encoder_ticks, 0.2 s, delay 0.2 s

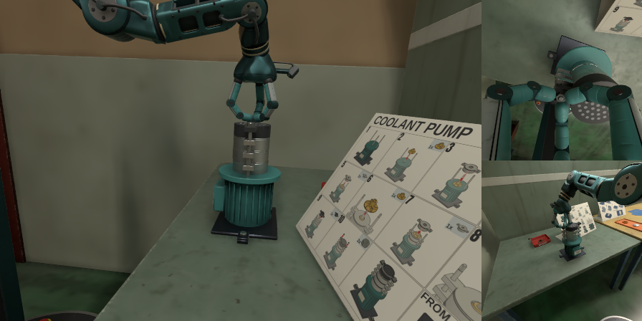R joints 0 38 66 38 -89 112, 600 68 227, 1 0 -100, -30 -95 -1, 12, tips 0 -18 137, 12 7 135, -9 5 135. Torso joints 806. Base. Camera 580 -582 287, -1 97 -23, 100 2 5
2048,2475,2795,2482,1033,3317,12,0,-18,137,12,7,135,-9,5,135,806,0,0,2048

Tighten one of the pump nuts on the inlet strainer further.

2048,2476,2793,2481,1036,3315,17,0,-20,137,13,8,135,-11,6,135,806,0,0,2048
